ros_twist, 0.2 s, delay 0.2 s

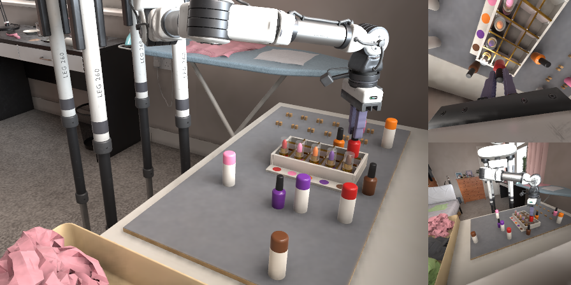R 755 220 136, 1 2 -100, -85 53 0, 15. Base. Camera 1224 -638 540, -69 59 -43, 65 76 0

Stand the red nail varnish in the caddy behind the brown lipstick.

twist: {linear: {x: -0.001, y: 0.001, z: -0.051}, angular: {x: 0.00, y: 0.00, z: 0.00}}
gripper: {position: 0.011}
cmd_vel: {linear: {x: 0.000, y: 0.000}, angular: {z: 0.00}}
